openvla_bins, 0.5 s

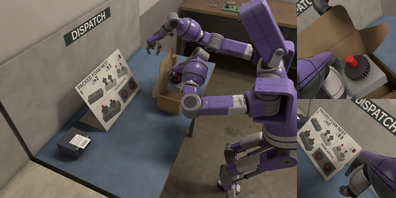R 29 -276 1368, 0 74 67, -100 -5 6, 16, tips 15 25 125, 15 69 125, 7 43 74, -10 40 66. L 176 -116 1338, 1 73 68, 91 28 -30, 70, tips 15 -4 124, 21 -88 125, 4 -89 125, -12 -89 122. Base. Camera 1840, 0 -74 -67

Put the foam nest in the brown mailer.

128 128 128 128 128 128 41 128 128 128 128 128 128 128 128 128 128 128 128 123 141 144 126 128 128 144 128 128 128 128 128 128 128 128 128 128 128 128 128 128 128
